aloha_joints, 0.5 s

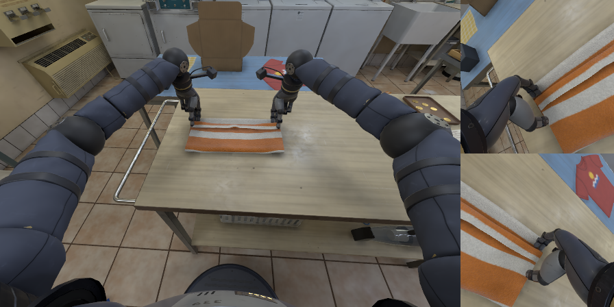R joints 84 23 -78 61 73 -85 37, 652 -146 908, -41 0 -91, 91 0 -41, 55, tips 15 12 124, 23 82 125, 6 82 125, -10 40 65, -21 39 59. L joints 78 25 -66 64 65 -91 34, 647 172 908, -42 0 -91, -91 0 42, 53, tips 15 -12 125, 23 -79 126, 6 -80 126, -10 -41 63, -21 -39 58. Torso joints 630. Base. Head 3 50. Camera 127 4 1337, 64 3 -77, 5 -100 0
[1.359, 0.433, -1.157, 1.115, 1.128, -1.588, 0.597, 0.55, 0.015, -0.012, 0.125, 0.023, -0.079, 0.126, 0.006, -0.080, 0.126, -0.010, -0.041, 0.063, -0.021, -0.039, 0.058, 1.468, 0.396, -1.369, 1.069, 1.277, -1.490, 0.652, 0.58, 0.015, 0.012, 0.124, 0.023, 0.082, 0.125, 0.006, 0.082, 0.125, -0.010, 0.040, 0.065, -0.021, 0.039, 0.059, 0.630, 0.000, 0.000, 0.000, 0.054, 0.874]

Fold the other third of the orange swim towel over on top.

[1.330, 0.499, -1.152, 1.272, 1.091, -1.564, 0.678, 0.58, 0.015, -0.011, 0.125, 0.024, -0.083, 0.125, 0.006, -0.083, 0.126, -0.010, -0.041, 0.065, -0.021, -0.039, 0.060, 1.469, 0.473, -1.396, 1.234, 1.244, -1.439, 0.751, 0.59, 0.015, 0.012, 0.125, 0.024, 0.082, 0.126, 0.006, 0.083, 0.125, -0.010, 0.040, 0.066, -0.021, 0.040, 0.059, 0.630, 0.000, 0.000, 0.000, 0.054, 0.874]
